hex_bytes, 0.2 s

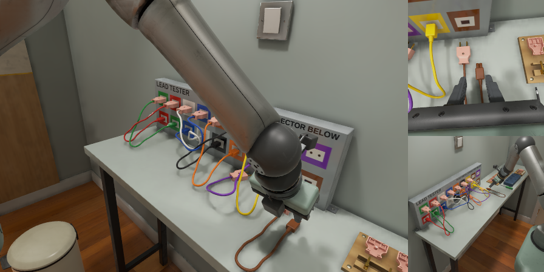R 189 343 395, 38 84 40, 72 0 -70, 35. Camera 403, 2 41 91, 100 -4 0

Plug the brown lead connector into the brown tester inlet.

7D786B8A78007D57FDADB
